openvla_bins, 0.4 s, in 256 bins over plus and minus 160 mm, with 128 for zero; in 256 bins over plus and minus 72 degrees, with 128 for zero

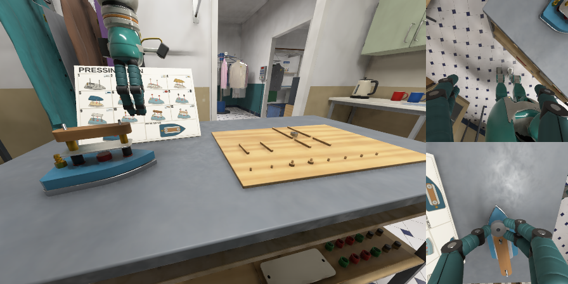R -176 -82 335, 0 93 38, 26 36 -90, 18, tips 0 -18 145, 12 18 146, -12 17 146. L -277 -60 -102, 0 92 39, 62 -31 72, 126, tips 0 75 145, 12 -74 147, -12 -74 147. Base. Head -52 23. Camera 212, 0 -92 -39

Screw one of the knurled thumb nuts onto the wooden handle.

89 132 110 128 118 125 7 128 128 128 128 128 128 128 128 128 128 128 128 128 128 128 255 128 128 128 128 128 128 128 128 128 128 128 128 128 128
